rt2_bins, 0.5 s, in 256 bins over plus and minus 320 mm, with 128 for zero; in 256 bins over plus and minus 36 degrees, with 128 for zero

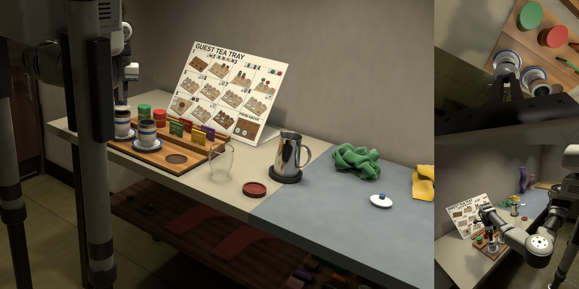R 564 271 138, 0 0 -100, 71 -71 0, 15. Base. Camera -326 -719 611, 75 51 -42, 59 -80 7

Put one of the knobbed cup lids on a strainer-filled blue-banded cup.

0 128 128 121 128 128 128 255 128 128 128
